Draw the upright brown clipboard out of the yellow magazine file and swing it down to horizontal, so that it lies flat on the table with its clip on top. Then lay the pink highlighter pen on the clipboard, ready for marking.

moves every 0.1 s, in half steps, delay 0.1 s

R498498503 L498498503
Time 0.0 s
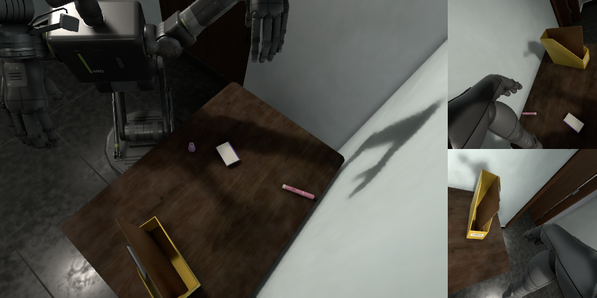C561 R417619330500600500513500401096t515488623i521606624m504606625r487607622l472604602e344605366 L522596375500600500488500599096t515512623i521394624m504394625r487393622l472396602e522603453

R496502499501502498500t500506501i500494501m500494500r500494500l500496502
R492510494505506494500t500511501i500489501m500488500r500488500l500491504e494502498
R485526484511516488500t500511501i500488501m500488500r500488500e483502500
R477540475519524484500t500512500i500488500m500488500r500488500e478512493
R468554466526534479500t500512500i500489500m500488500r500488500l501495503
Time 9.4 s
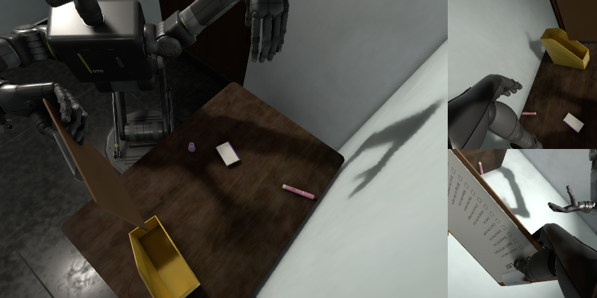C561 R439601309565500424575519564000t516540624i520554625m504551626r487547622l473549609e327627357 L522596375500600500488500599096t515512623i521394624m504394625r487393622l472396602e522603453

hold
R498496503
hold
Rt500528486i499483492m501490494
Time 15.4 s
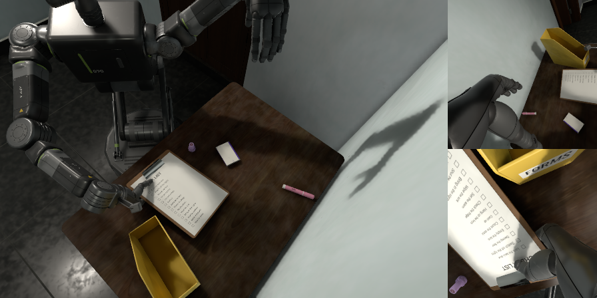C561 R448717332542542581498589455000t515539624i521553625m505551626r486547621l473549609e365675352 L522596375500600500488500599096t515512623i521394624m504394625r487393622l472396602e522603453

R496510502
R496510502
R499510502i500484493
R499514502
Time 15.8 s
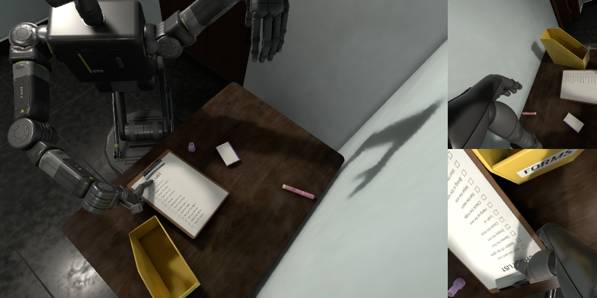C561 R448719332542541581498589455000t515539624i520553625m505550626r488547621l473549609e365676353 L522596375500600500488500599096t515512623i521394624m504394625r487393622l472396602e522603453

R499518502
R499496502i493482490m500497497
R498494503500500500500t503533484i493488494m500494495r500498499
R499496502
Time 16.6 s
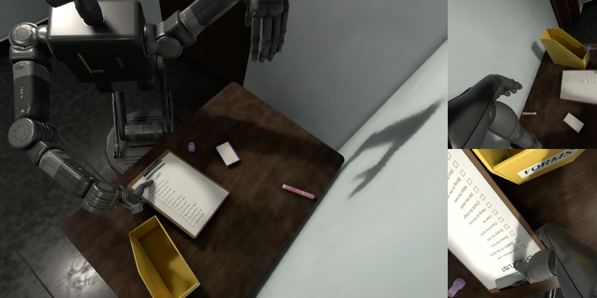C561 R448719332541542581498589455000t517538624i524553625m504549625r487547621l473549609e365676353 L522596375500600500488500599096t515512623i521394624m504394625r487393622l472396602e522603453

R498498503497500500500t499500500i496500500m501500501r500501501
R498496503496500502500t499500500i497501500m501502501r500502500l500501500
R497494500493500502500t499499500i499502500m500502500r500502500l500502500
R497492500489500504500t500499499i500502499m500503499r500503500l500503500
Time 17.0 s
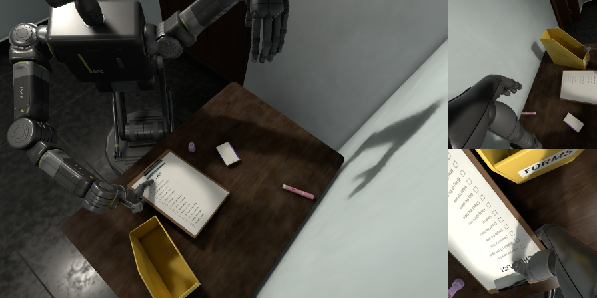C561 R448719332541543580497589454002t517536625i522554625m505551627r487548622l473549609e365676353 L522596375500600500488500599096t515512623i521394624m504394625r487393622l472396602e522603453

R497490500484500508500t500498499i500503499m500503499r500503500l500504500
R497488500476500512500t499493499i500509500m501511500r500512500l500510500
R498488499468500516500t498486499i500515500m500516500r500517501l500516500
R497488498464500518500t497480499i500519500m500519500r500519500l500521500
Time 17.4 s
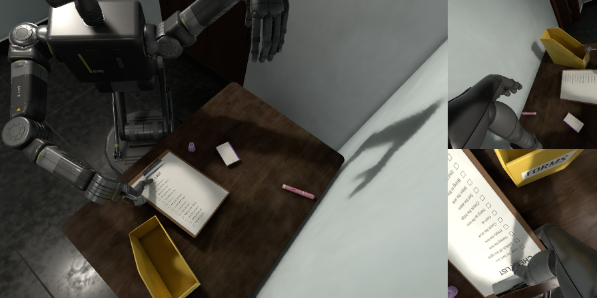C561 R448718331538556574491582443014t517531624i522561625m505558626r487556622l472557609e363673352 L522596375500600500488500599096t515512623i521394624m504394625r487393622l472396602e522603453

R495488494464500518500t498480500i499524499m499518500r500517500l500520500
R492490491466500519500t500483500i497528497m499519500r500519499l499521500
R491494488467500517500t500491500i496524496m499516499r500513500l500516499
R491498486466500519500t500496500i497519497m500510499r500511499
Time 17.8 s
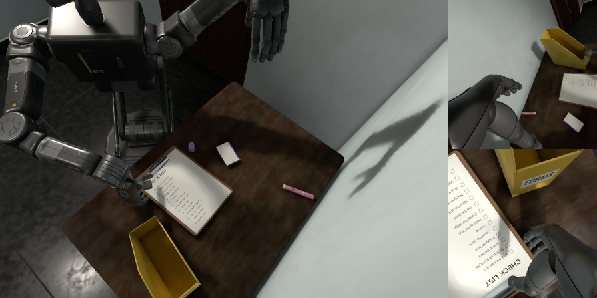C561 R447717329529577557482563425061t515508624i521587624m504581626r487580622l472584610e362667350 L522596375500600500488500599096t515512623i521394624m504394625r487393622l472396602e522603453

R489504482466500519500
R486508479467500517500i499509499m500501500
R483510477468500516500i499504500m500499500r500501500
R482510474472500514500i500501501
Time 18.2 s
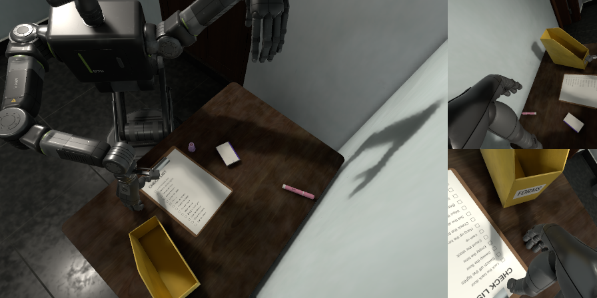C561 R444718324519591536476540412072t514506624i518599622m504588625r487587621l472590609e364662350 L522596375500600500488500599096t515512623i521394624m504394625r487393622l472396602e522603453

R482508471476500515500i500497502
R485494476483500510500i501495502
R490470487491500506500i501495502
R495452496i502492502
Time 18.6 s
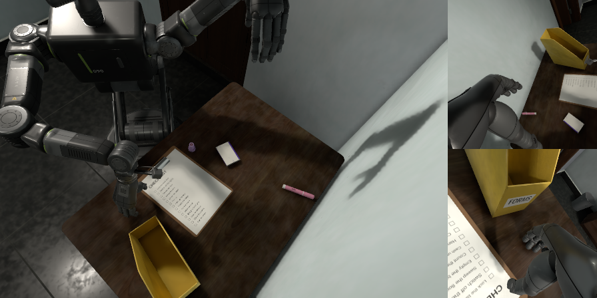C561 R441719318511597522473524407070t514506624i519596624m504587625r487587621l472590609e365659350 L522596375500600500488500599096t515512623i521394624m504394625r487393622l472396602e522603453

R499450502i502492501
R499462504
R498480503
hold
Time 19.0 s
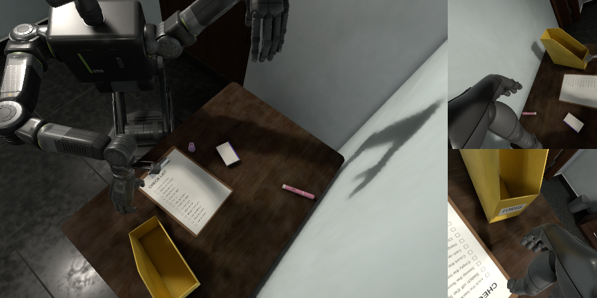C561 R441710318511597521473523407066t514506624i521587625m504587625r487587621l472590609e365654350 L522596375500600500488500599096t515512623i521394624m504394625r487393622l472396602e522603453

hold
R499498502
hold
Li499500500m500507500r500502500
Li497500500m500533494r500520501l501508504
Li495500500m501556473r501552487l503537506
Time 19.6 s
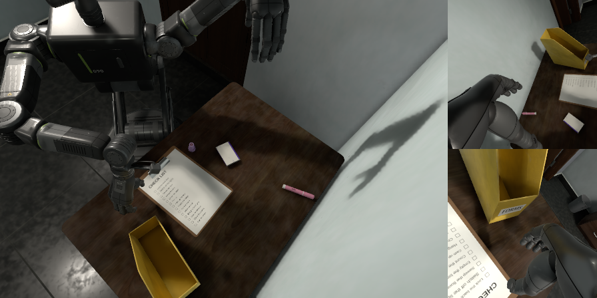C561 R441710318511597521473523407066t514506624i521587625m504587625r487587621l472590609e365654350 L522596375500600500488500599096t515512623i521394624m504395625r487393622l472396602e522603453

Li495500500m502552457r502563458l507561486
Lm502529460r502543447l507555457
Lr502515460l504527453
Lm501502491r501502486l501504471
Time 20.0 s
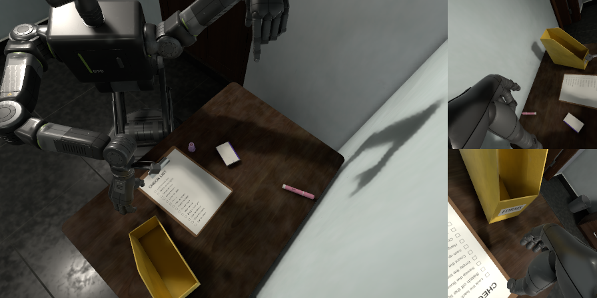C561 R441710318511597521473523407066t514506624i521587625m504587625r487587621l472590609e365654350 L522596375500600500488500599072t515512623i516395624m506455586r489459585l478457590e522603453

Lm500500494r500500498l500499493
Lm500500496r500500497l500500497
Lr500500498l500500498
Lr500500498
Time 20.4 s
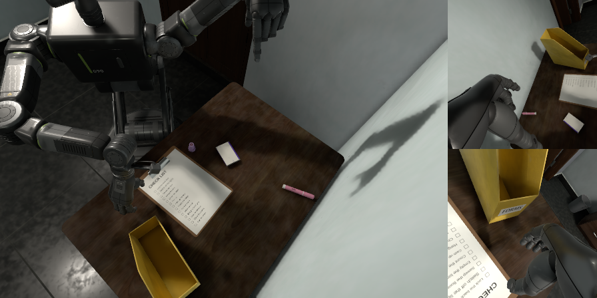C561 R441710318511597521473523407066t514506624i521587625m504587625r487587621l472590609e365654350 L522596375500600500488500599072t515512623i515395624m506456575r490460569l479461562e522603453

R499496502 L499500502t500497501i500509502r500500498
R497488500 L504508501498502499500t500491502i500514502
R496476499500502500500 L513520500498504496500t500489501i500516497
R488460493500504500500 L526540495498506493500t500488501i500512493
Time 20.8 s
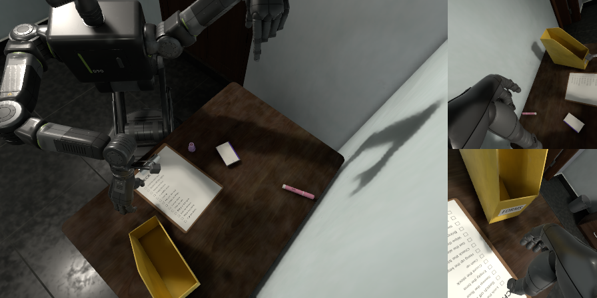C561 R441710318511597521473524407066t514506624i521587625m504587625r487587621l472590609e365654350 L522597375500600500488500599065t515509624i515403625m506457574r490460566l479461560e523604453

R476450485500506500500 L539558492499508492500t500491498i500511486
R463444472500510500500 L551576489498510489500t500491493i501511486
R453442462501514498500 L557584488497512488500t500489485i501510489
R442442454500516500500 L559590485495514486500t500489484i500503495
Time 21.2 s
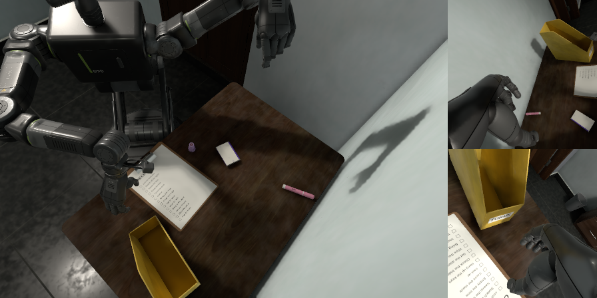C561 R437701315512597521469524408066t514506624i521587625m504587625r487587621l472590609e362649350 L530608373506600499494502600041t516495623i516421612m506457574r490460566l479461560e529613454

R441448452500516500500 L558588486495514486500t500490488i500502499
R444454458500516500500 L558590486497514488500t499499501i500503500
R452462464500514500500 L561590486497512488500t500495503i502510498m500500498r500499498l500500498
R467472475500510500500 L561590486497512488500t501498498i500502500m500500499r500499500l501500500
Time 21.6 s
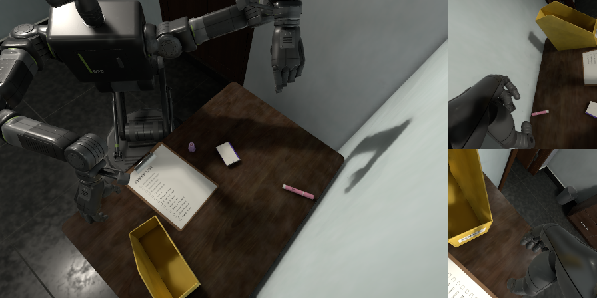C561 R426690305514597520459524412066t514506624i521587625m504587625r487587621l472590609e356644350 L543627370514599495504505600027t516483608i516426608m506457574r490460566l479461560e537631454

R478482486500506500500 L558588483496512485500t501499495m500500501
R489490494 L554588478496514485500m500500501r500500501l500500501
R494494498 L549588472497512488500t500498499
L543590463497512488500t500495499i501504498m500500499r500500499l500500499
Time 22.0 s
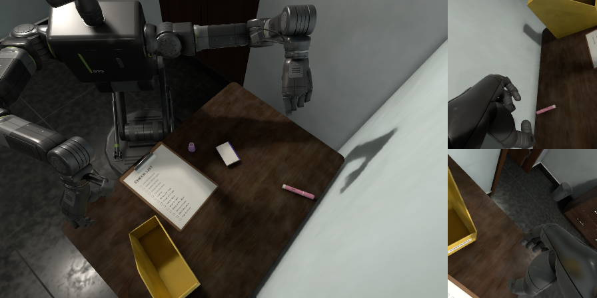C561 R421686301515597519454524414066t514506624i521587625m504587625r487587621l472590609e355642350 L556646366523597491514506599025t516482606i517428608m506457574r490459566l479461560e541650451

L540590457497512488500t500490498i501509497m500500497r500500497l500500497
L538590453497512488500t500501500i500501500m499500500r500500501l501500500
L537590451497510488500t500502501i499496502m500500501r500500501l500500501e500512497
L534590448497512488500
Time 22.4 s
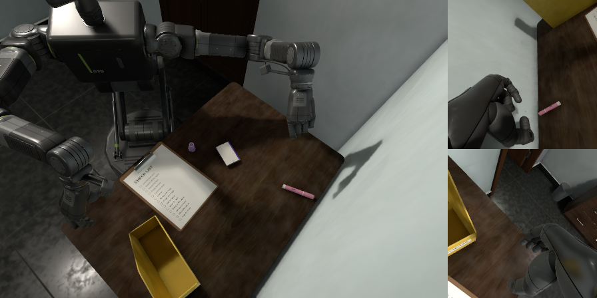C561 R421686301515597519454524414066t514506624i521587625m504587625r487587621l472590609e355642350 L566665357530595487523507597015t516475605i518434606m506457572r490460564l479461558e541662448

L532584451496512489500e503442510
L530572460494510491500e501400506
L529558469496506492500e495402494
L523552470496506492500
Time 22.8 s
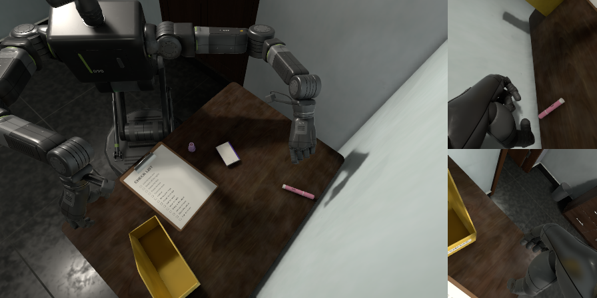C561 R421686301515597519454524414066t514506624i521587625m504587625r487587621l472590609e355642350 L573684346535592483531506595022t516479607i517428608m506456574r490460566l478461559e541652449

L522558464496506492500
L525564461496508492500
L526566459497510490500
L526564462497510490500
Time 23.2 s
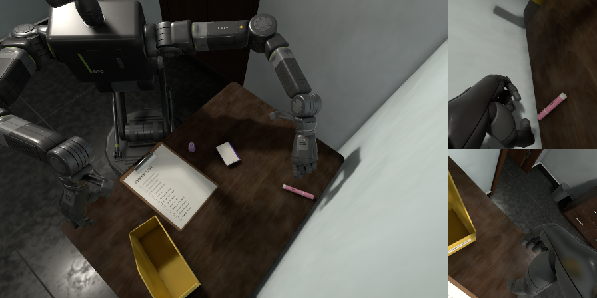C561 R421686301515597519454524414066t514506624i521587625m504587625r487587621l472590609e355642350 L579696339539590480536506593022t516479607i517428608m506456574r490460566l478461559e540642441

L521558466496508492500
L515542476496506495500
L508522486
L501506496
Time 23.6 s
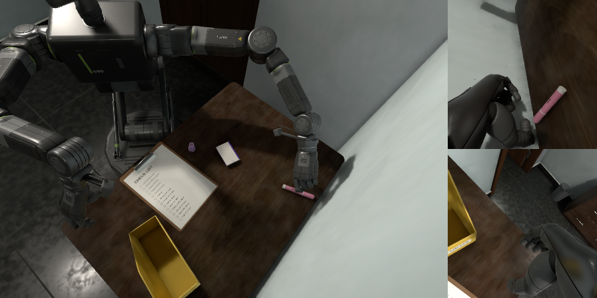C561 R421686301515597519454524414066t514506624i521587625m504587625r487587621l472590609e354642350 L584709332543587476541505591022t516479607i517428608m506456574r490460566l478461559e540645429

L496498499498500499500
hold
hold
hold
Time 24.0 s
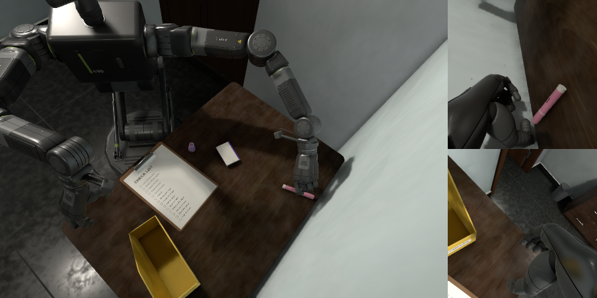C561 R421686301515597519454524414066t514506624i521587625m504587625r487587621l472590609e354642350 L585710331543587475542505591022t516479607i517428608m506456574r490460566l478461559e539645428

hold
L496494505
L494492505
L494492505
hold
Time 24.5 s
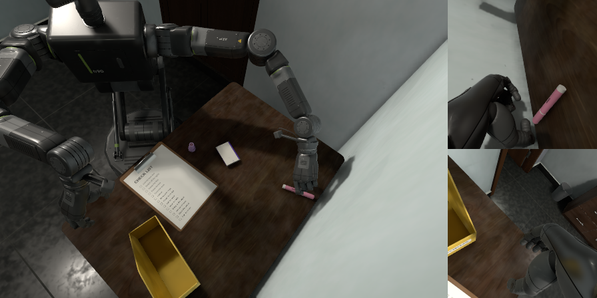C561 R421686301515597519454524414066t514506624i521587625m504587625r487587621l472590609e354642350 L585710331543587475542505591022t516479607i517428608m506456574r490460566l478461559e540645429

hold
L499502502t500498500i500502500
L500510500501500498500t501495500i501505500
L501522498504500498500i501505500
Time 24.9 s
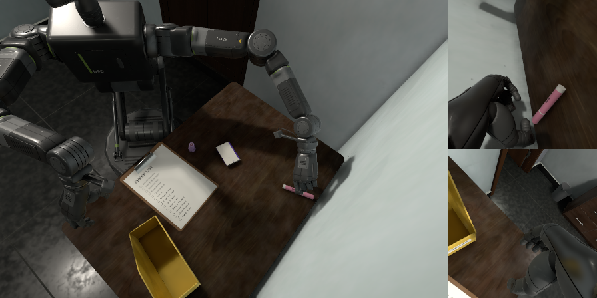C561 R421686301515597519454524414066t514506624i521587625m504587625r487587621l472590609e354642350 L585710331543587475542505591021t516478607i517429608m506456574r490460566l478461559e540645429

L502532497505502496500t501496500i501505500
L504540495505502496500i500505500
L504544495505502496500t500498500i500505500
L504540495505502496500t500498500i500505500
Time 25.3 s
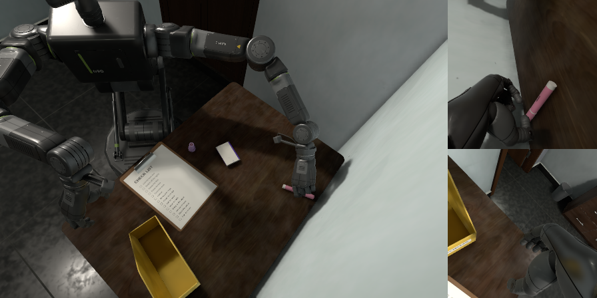C561 R421686301515597519454524414066t514506624i521587625m504587625r487587621l472590609e354642350 L586718330545587478543501590013t517473607i518435608m506456574r490460566l478461559e539648424

L504538498505500496500t500497500i501505500
L501526498504500498500t500496500i501505500e491510468
L500516500t500496500i501505500e492502471
L498504499501500498500t500496500i500505500e493500482
